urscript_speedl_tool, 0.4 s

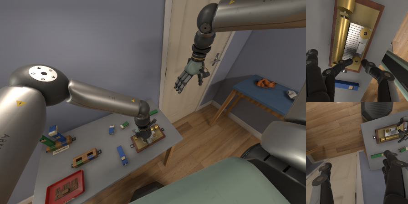R 204 345 466, 0 100 0, -94 0 -34, 126, tips 0 -75 145, 23 74 147, 0 74 147, -23 74 147. L -50 630 285, 0 100 0, 66 0 -75, 20, tips 0 19 144, 23 -95 135, 0 -18 146, -23 -97 134. Base. Camera 695, 0 71 70, 100 0 0

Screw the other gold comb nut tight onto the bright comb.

speedl(in_tool([0.000, 0.000, 0.000, 0.00, 0.00, 0.00]), a=5) # right
rq_move(0) # right
set_thumb([0.000, 0.000, 0.000]) # right
set_index([0.000, 0.000, 0.000]) # right
set_middle([0.000, 0.000, 0.000]) # right
set_ring([0.000, 0.000, 0.000]) # right
speedl(in_tool([0.001, -0.001, -0.008, 0.01, -0.02, -2.05]), a=5) # left
rq_move(193) # left
set_thumb([0.000, 0.002, 0.000]) # left
set_index([0.000, -0.006, -0.004]) # left
set_middle([0.000, 0.001, 0.002]) # left
set_ring([0.000, -0.006, -0.005]) # left
set_base([0.000, 0.000, 0.000])
